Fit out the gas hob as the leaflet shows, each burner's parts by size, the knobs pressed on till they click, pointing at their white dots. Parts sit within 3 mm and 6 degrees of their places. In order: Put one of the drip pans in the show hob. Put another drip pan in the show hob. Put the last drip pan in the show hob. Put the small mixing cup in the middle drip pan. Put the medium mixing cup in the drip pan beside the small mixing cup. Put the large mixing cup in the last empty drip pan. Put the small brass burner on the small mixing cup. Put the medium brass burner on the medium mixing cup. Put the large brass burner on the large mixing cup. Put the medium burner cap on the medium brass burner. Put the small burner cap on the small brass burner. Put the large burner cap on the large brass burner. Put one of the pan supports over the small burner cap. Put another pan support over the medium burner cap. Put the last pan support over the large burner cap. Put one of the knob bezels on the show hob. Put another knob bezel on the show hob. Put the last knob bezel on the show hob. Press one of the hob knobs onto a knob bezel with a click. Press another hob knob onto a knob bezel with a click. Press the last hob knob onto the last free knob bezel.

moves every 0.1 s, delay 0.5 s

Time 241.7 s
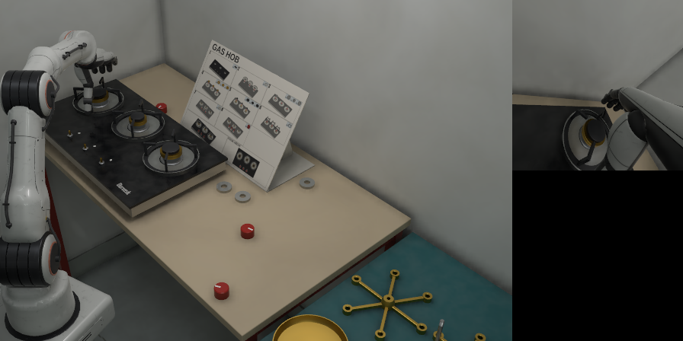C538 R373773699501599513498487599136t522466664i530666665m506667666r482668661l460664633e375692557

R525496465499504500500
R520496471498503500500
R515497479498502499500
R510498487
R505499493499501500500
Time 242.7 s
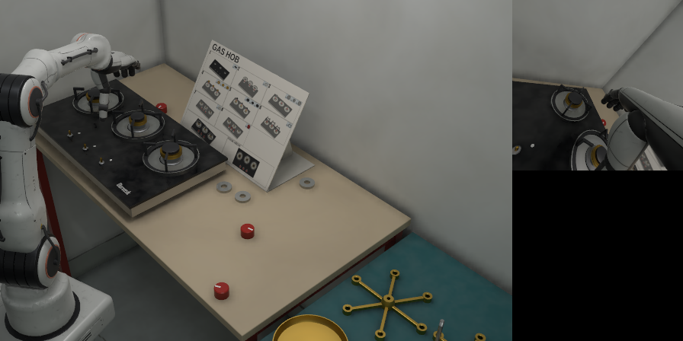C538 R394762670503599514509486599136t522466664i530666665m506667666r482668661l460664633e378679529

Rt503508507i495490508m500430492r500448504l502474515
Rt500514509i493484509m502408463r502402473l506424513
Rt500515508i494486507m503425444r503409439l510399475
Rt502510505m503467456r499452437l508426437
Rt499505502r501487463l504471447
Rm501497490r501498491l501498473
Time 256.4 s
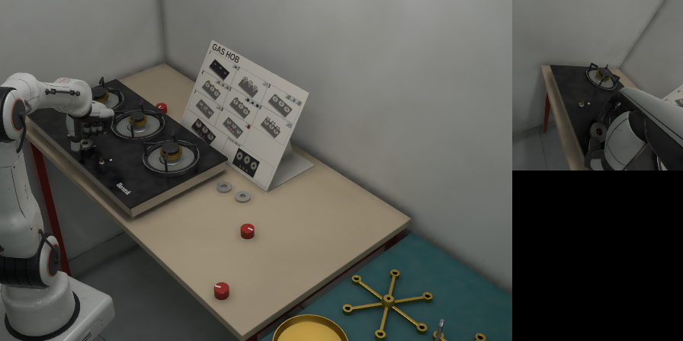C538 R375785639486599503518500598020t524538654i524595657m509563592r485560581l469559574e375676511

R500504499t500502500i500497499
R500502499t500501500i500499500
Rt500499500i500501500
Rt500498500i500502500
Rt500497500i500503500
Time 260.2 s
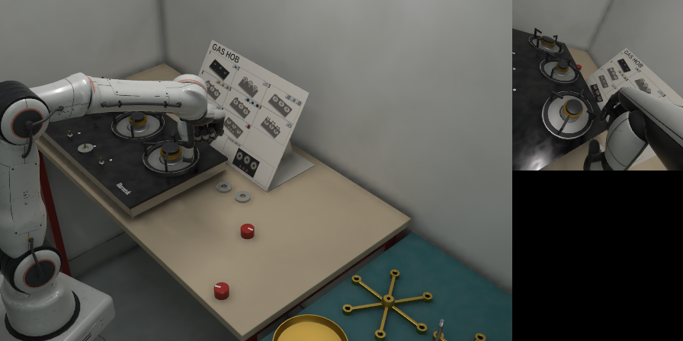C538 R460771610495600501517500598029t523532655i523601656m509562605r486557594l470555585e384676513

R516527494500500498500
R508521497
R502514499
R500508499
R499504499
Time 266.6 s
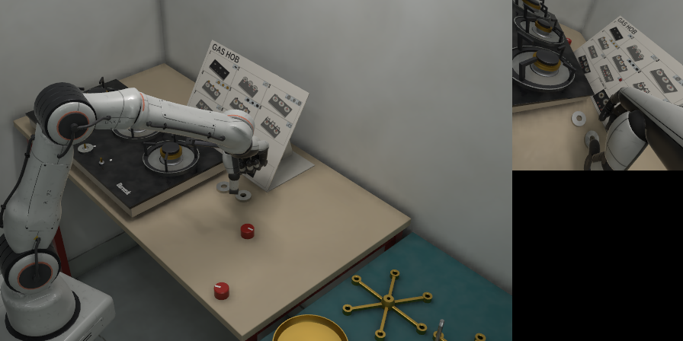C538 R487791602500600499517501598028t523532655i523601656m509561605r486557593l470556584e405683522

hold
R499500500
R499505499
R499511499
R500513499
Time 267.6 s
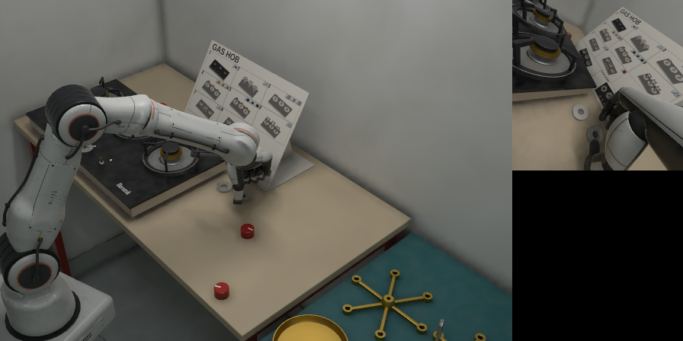C538 R489799601500600499517501598028t523532655i523601656m509561605r486557593l470556584e409685524

Rt501505500i500497500
Rt501511500i501492500
R499499499t501512500i501488500
Rt500500499i500499500
Rt500501498i500499498m500500497r500500497l501500498
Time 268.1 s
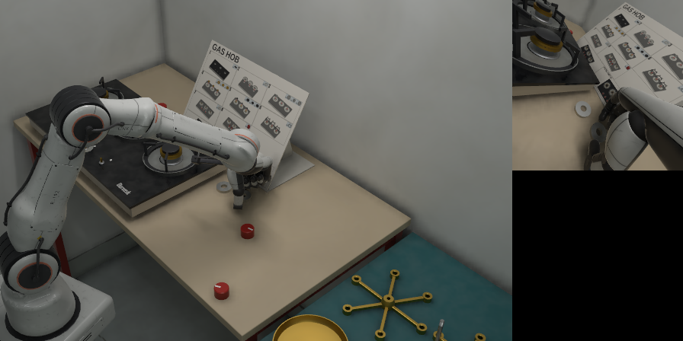C538 R489803601500600499517501598028t523532655i523601656m509561605r486557593l470556584e411686525

Rm500499495r500500496l501501496
Rt500504499i500497499r500500496
Rt501503500m500500495r500500496l501501496
Rm500500495r500500496l500501497
Rr500501496l500501497
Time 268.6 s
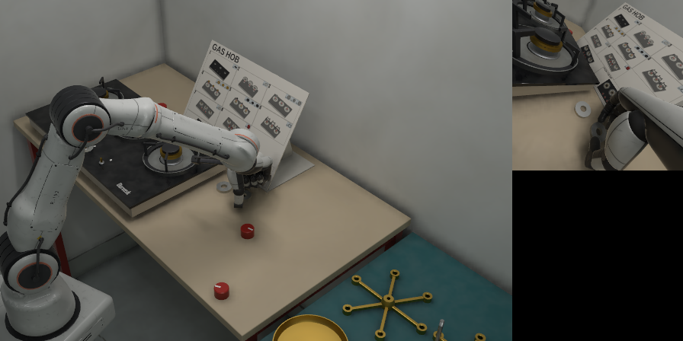C538 R489803601500600500517500598019t524538655i524596657m509561605r486557593l470556584e411686525

Rt500504499m500500496r500501496l500501497
R499498500m500501497l500501497
R499492500m500501497r499501497l500501497
R499483500
R496473500t501503499m500502498r499502498
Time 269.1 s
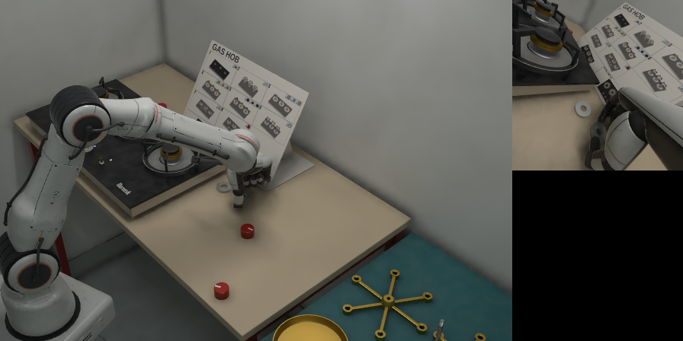C538 R489803601500600499517501598019t524538654i524596656m509561597r486557586l470557578e411686525

R492466500
R484460502
R475456504
R463457507499499500500
R453461509
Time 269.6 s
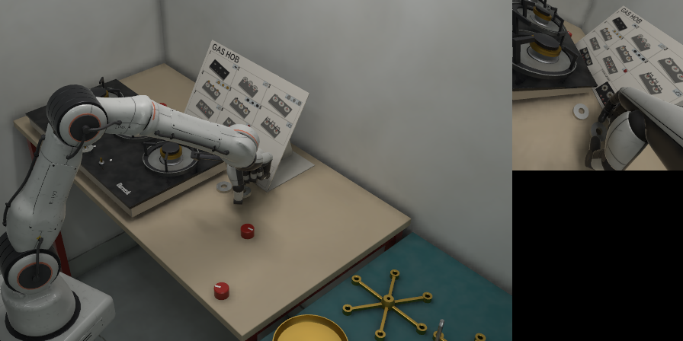C538 R489798601500600500517500598019t524539655i524596656m509562592r486559582l469559574e409685524

R444470510
R440480511500499501500
R437490512
R436496512
R435499512500499501500
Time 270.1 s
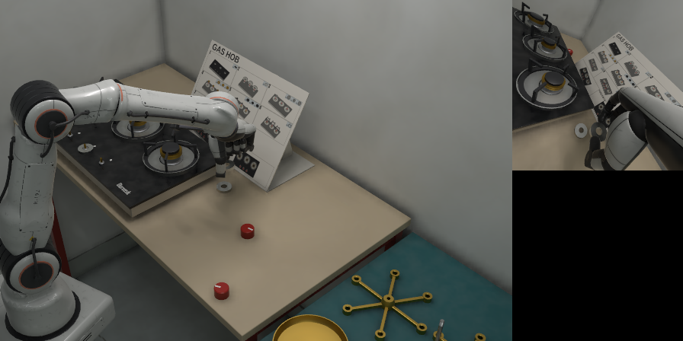C538 R476776604501600500517500599020t524539655i524596656m509564591r485560581l469559574e395679518

R436500512500498501500
R438501512
R437502512500499502500
R439505512
R443508511
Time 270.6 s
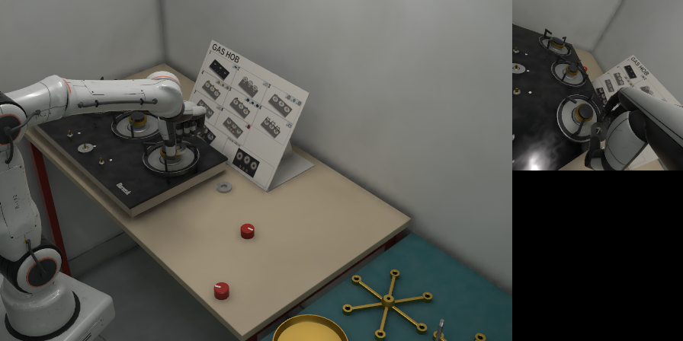C538 R443769611502600500516500599020t524539655i524596656m509564591r485560581l469559574e376675506

R449511509
R458514507501499501500
R469515506
R480515504
R489512502
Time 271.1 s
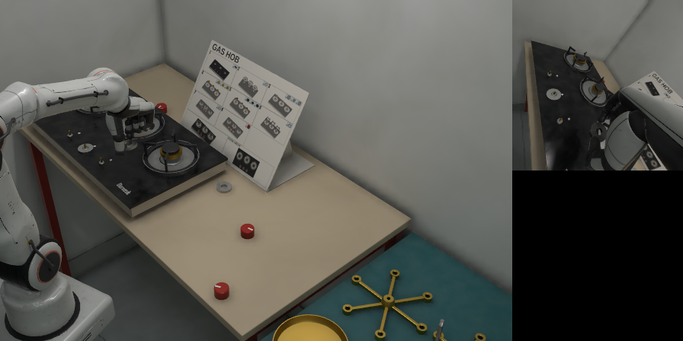C538 R409771618502600499515501599020t524539655i524596656m509564591r485560581l469559574e369676495

R495509500
R499505499
R500502500
hold
hold
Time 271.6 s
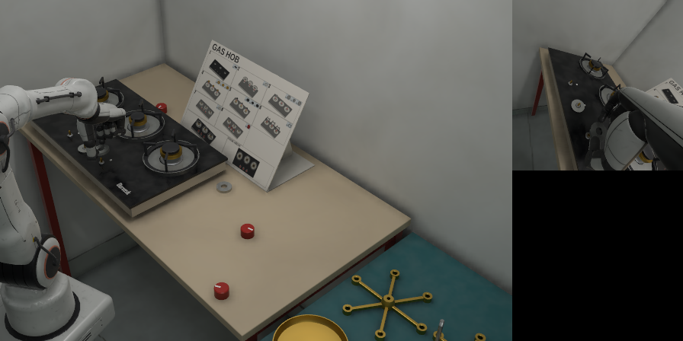C538 R391778622502600500514500599020t524539655i524596656m509564591r485560581l469559574e372676494

hold
hold
R501500499
hold
R501500499
hold
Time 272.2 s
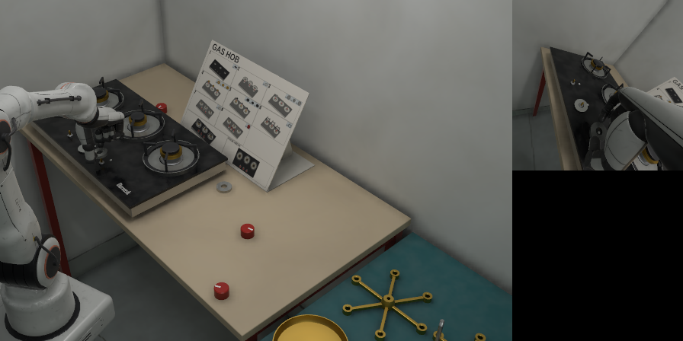C538 R390780622501600500514500599020t524539655i524596656m509564591r485560581l469559574e372676495

hold
R501499499500500501500
R502499499500500504500
R503500499500500508500
R502502499
R501504500500500502500
R500505499
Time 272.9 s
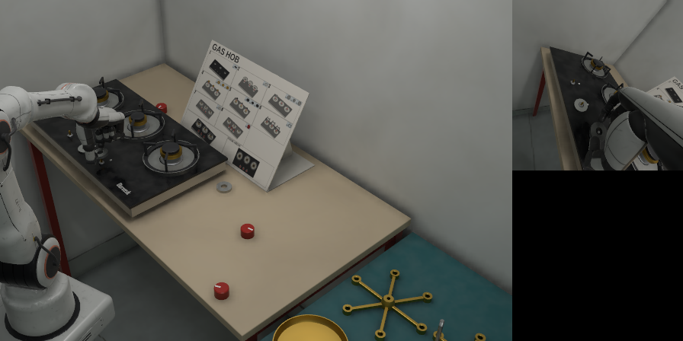C538 R390780622501600500514500599020t524539655i524596656m509564591r485560581l469559574e372676495

R500505499t499503499
R500505499
R500505500
R501505500
R501505499
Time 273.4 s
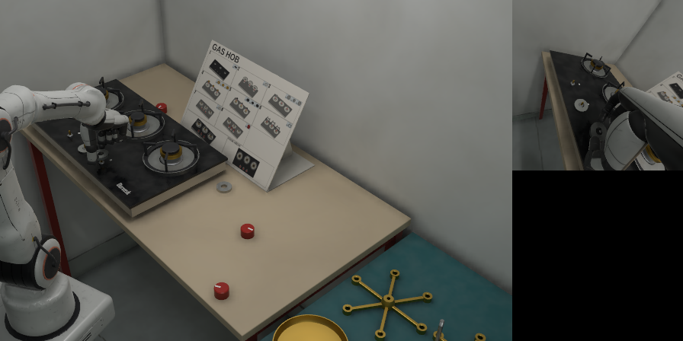C538 R390782622493600500514501599020t524539655i524596656m509564591r485560581l469559574e372676497

R500505499
R500505499
R500506499
R500506499
R501505500
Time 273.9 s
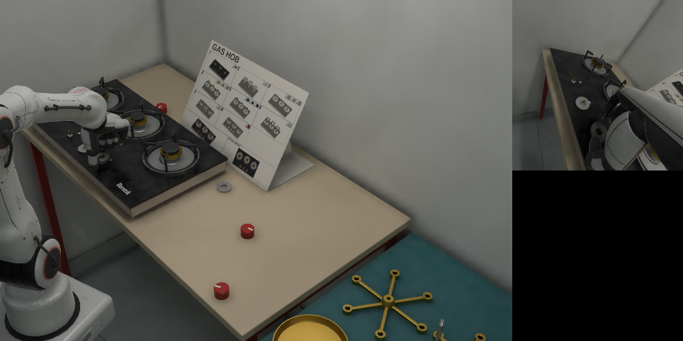C538 R390785622493600500514501599020t524539655i524596656m509564591r485560581l469559574e372675498

R501502500t500501500i500499500
Rt499500500i500501500
Rt500499500i500502500
Rt500498500i500503500
R500500499t500496500i500503500m500500502r500499501l500499501
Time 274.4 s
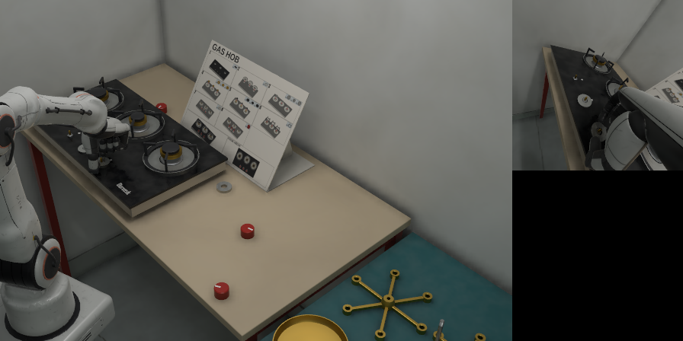C538 R390788621493600500514501599020t524539655i524596656m509564591r485560581l469559574e373675500

Rt499495500i499503500m500499507r500498506l500499502
Rt500496500m500498510r500499506l501496505
Rm500499509r500499504l502496505
Rm500500506r500500503l502497504
Rm500500504r500500503l501500502
Rr500500503l501500502
Rr500500503l500500502
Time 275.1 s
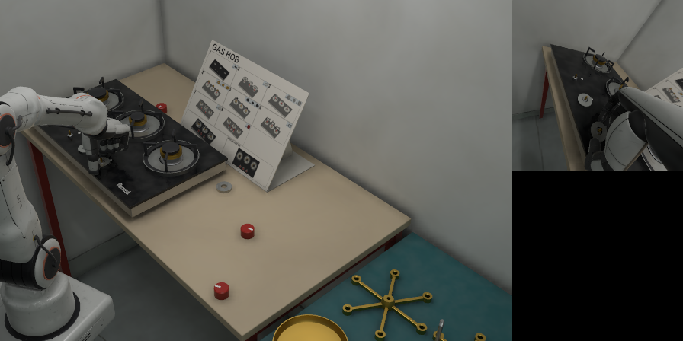C538 R390789621493600500514501599025t523535655i524600656m509563594r486558583l469558575e373675500

Rr500500503l500500502
Rr500500503l500501502
Rr500499502
R501491500m500500501l500501502
R501480499
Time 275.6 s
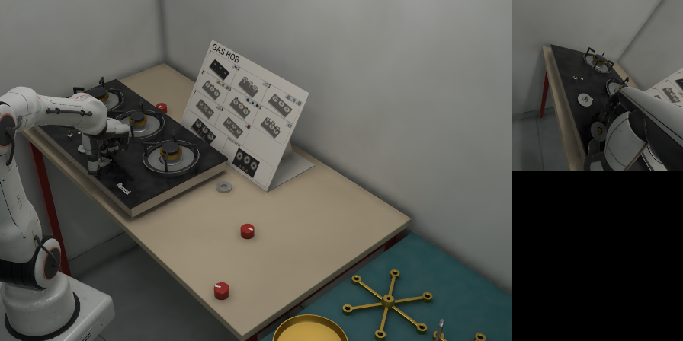C538 R390789621493600500514501599028t523532655i523601656m509562605r486558590l470554581e373675500

R510471498500501500500
R521468497500504500500
R536470496500508499500
R549477494499510498500
R557484493499511498500
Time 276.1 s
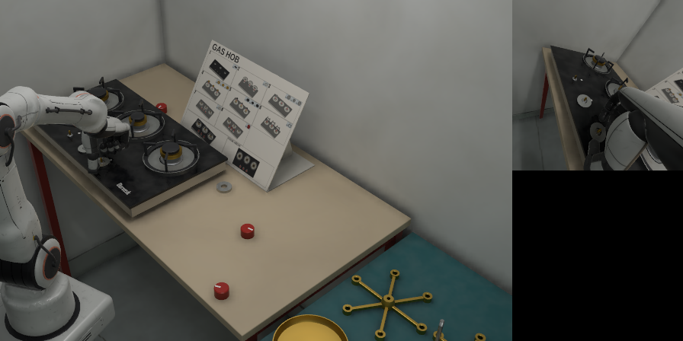C538 R390786621493600500514501599027t523532655i523601656m509562605r486557594l469555584e373675499

R560490493499512498500
R560494493499513498500
R560496493499513498500
R561498493499513497500
R560500493499513496500
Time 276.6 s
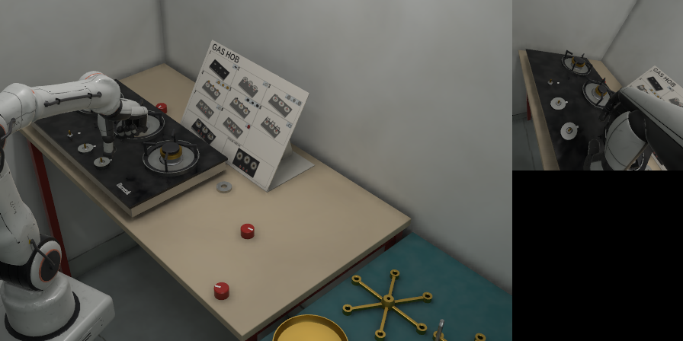C538 R408771619494600501526500597027t523532655i523601656m509562606r486557594l469555585e370676494

R560506493499512497500
R558513493499512497500
R555523493499512497500
R549530494499511497500
R538535495499508497500
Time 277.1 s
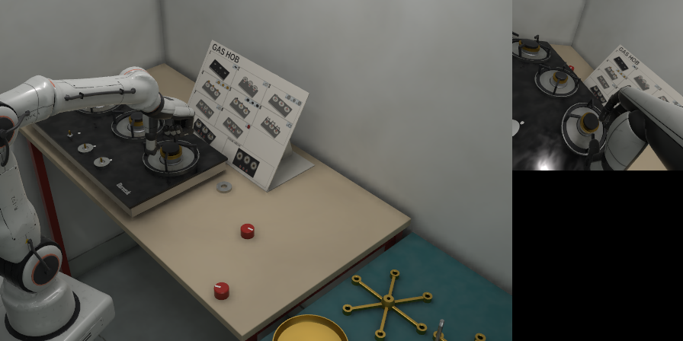C538 R441769616496600501548501588027t523532655i523601656m509562606r486557594l469555585e373675502

R528538496499506497500
R517533497500504497500
R509527498
R504519498500501498500
R501513499
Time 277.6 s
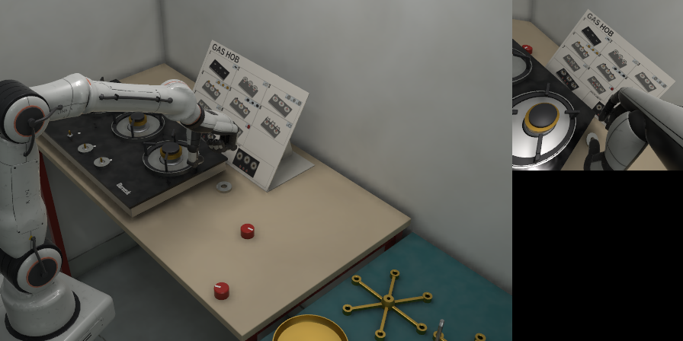C538 R469780613498600500565502576027t523532655i523601656m509562606r486557594l469555585e384676515

R500507499
hold
R500500499
hold
hold
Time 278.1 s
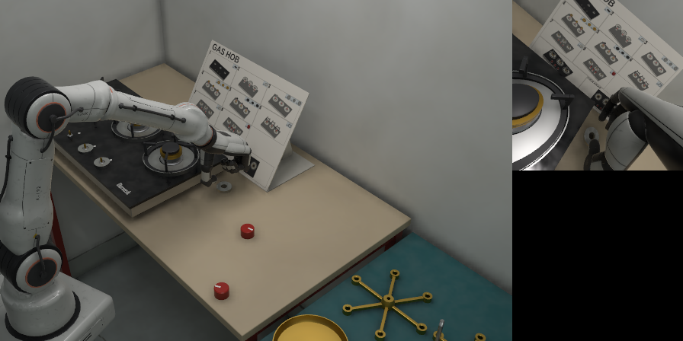C538 R476794612500600499569501573027t523532655i523601656m509562606r486557594l469555585e392679522

hold
hold
R499499500
hold
R499499499
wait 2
R500506499
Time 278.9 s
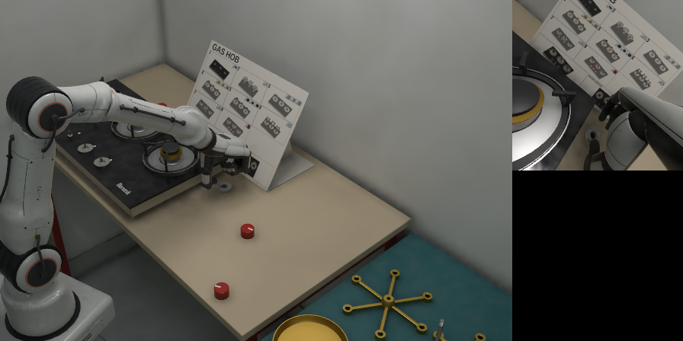C538 R476796612500600499569500573027t523532655i523601656m509562606r486557594l469555585e393679523

R500512499
R499514499
R499511499
R499508499
R500505500
hold
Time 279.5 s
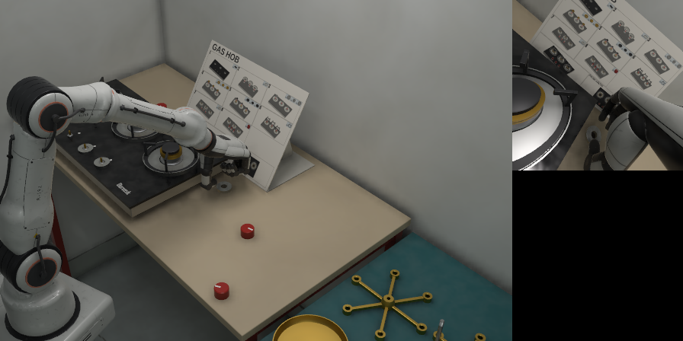C538 R476798612501600499569500573027t523532655i523601656m509562606r486557594l469555585e393679523

hold
Rt500505500i500498500
Rt501511500i501492500
Rt501512500i501489501
Rt500500499i500499500m500500499l501500499
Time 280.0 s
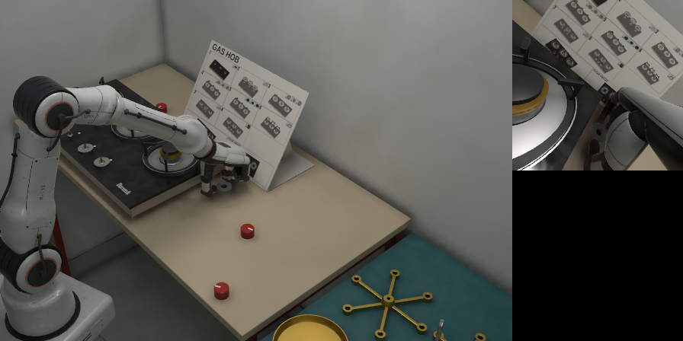C538 R476803612500600499569500573027t523532655i523601656m509562606r486557594l469555585e395680525

Rt500501498i500499498m500500496r500501497l501501497
Rt500502498m500499495r500500496l501501496
Rt501504499i501497499m500500495r500500496l501501496
Rm500500495r500500496l501501496
Ri500497500m500500495r500500496
Rm500500496r500501496l500501497
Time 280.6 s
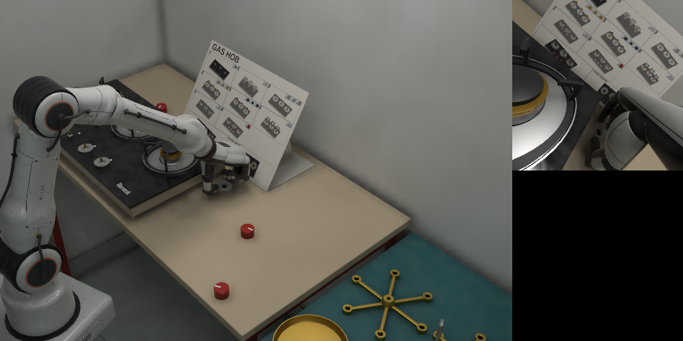C538 R476802612501600499569500573019t524538656i524596658m509562606r486557594l470555585e395680525

Rm500500496r500501496l500501497
R499499499m500501497r500501496l500501497
R499492499
R499484499t500504499m500501498r499502498l500500498
R498473500
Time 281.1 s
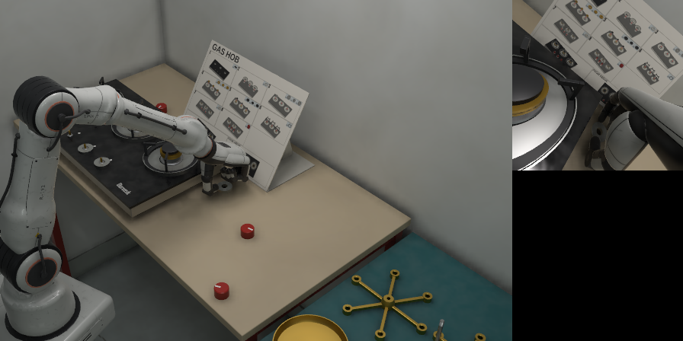C538 R476802612501600499569500573019t524539655i524596656m509561596r486557587l470557578e395680525

R495465501500499500500
R490457503500498500500
R483452506500497501500
R473450510500495501500
R463453514500494501500
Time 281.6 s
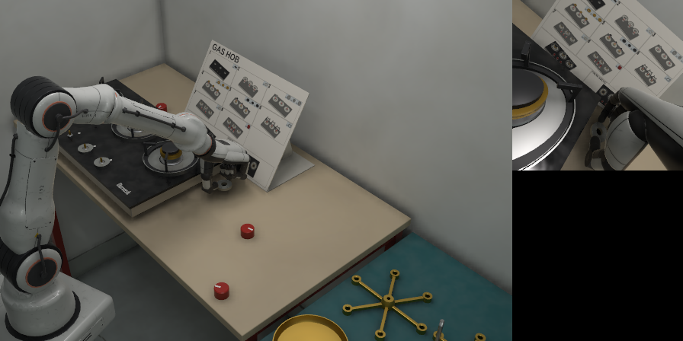C538 R476799612501600499569500573019t524539655i524596656m509563593r486558583l469558575e394680524

R453461517500492500500
R447473519499491501500
R443488521499490501500
R442499522500490501500
R441506521500490502500
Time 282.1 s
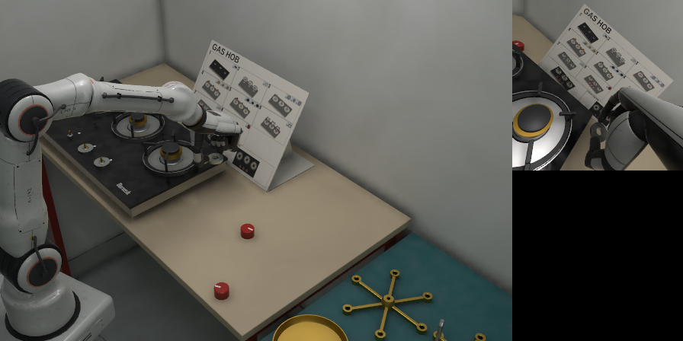C538 R468776615501600500565500576019t524539655i524596657m509563592r485560582l469558574e384676515

R440508522500490502500
R442509521500490501500
R442509521501490501500
R441508521501490502500
R441509522500490502500
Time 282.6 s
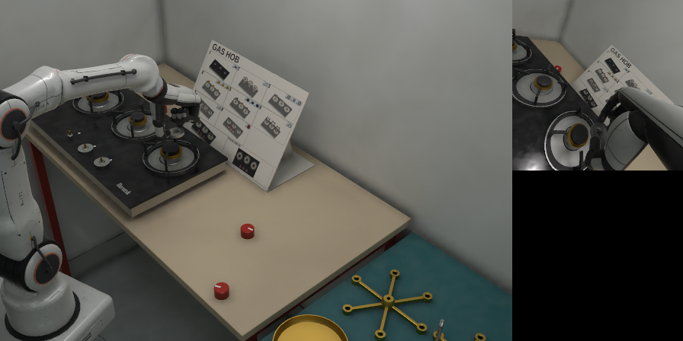C538 R440765625502600499553499585019t524539655i524596657m509563592r485560582l469558574e376675508

R442509522500490502500i501496498r500501499
R442509521501490502500
R443509520501490502500
R446510519501491501500
R451511518501492501500
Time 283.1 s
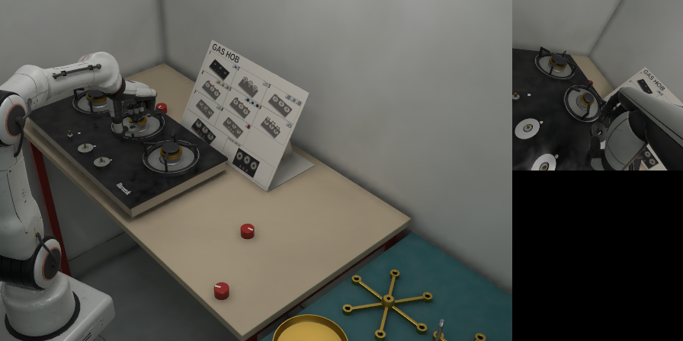C538 R408769637502600499536500593019t524539655i524596657m509563592r485560582l469558574e375675509

R458511515501493502500
R468509511501494502500
R477508507501496502500
R485506505501497501500
R492505503
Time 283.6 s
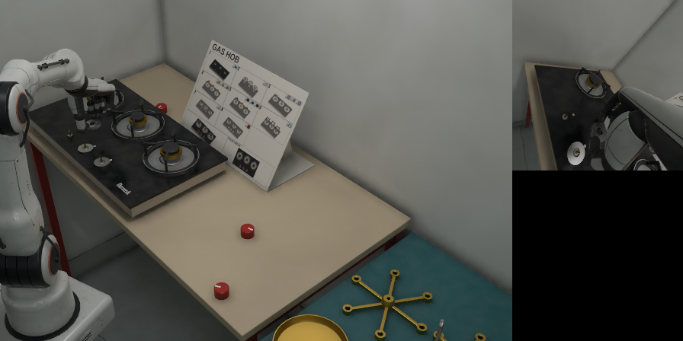C538 R378774649502600499519501598019t524539655i524596656m509563592r486560581l469558574e374676518

R496503501t500502499i500497499m500500501r500500501l501500501
Ri500498499m500500502r500499502l501500502
R499500499m500500503r500499503l501499503
R500499499500500501500m500500503
Rr500499502
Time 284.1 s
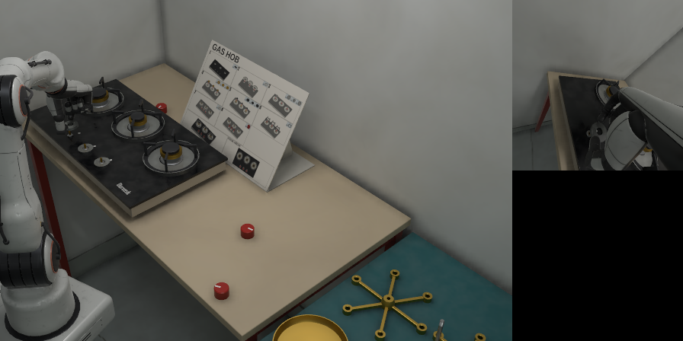C538 R362779655502600499509500600019t524539655i524596656m509563592r486560581l469558574e372678526

hold
hold
hold
hold
R501499498
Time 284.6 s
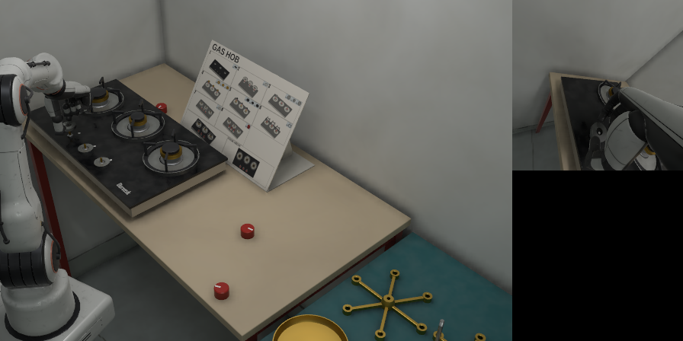C538 R360780656501600500509500600019t524539655i524596656m509563595r486559584l470557576e372678527

hold
R501499499
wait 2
R500500499
R500502498
R500505498
R501505499
R501504499
